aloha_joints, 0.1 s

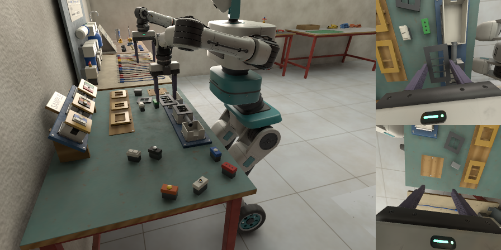R joints 101 72 -83 97 -84 107 -65, 428 -421 188, 0 0 -100, 100 3 0, 88. L joints 106 11 -103 102 -76 78 3, 380 -8 99, 0 1 -100, -99 -11 0, 71. Torso joints 269. Base. Camera 531 987 508, -22 -85 -49, -97 25 -1
[1.858, 0.200, -1.794, 1.779, -1.323, 1.363, 0.056, 0.55, 1.759, 1.255, -1.444, 1.697, -1.473, 1.867, -1.143, 0.69, 0.269, 0.000, 0.000, 0.000]

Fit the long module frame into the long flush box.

[1.850, 0.038, -1.757, 1.705, -1.309, 1.364, 0.115, 0.48, 1.759, 1.256, -1.444, 1.697, -1.473, 1.866, -1.143, 0.69, 0.269, 0.000, 0.000, 0.000]
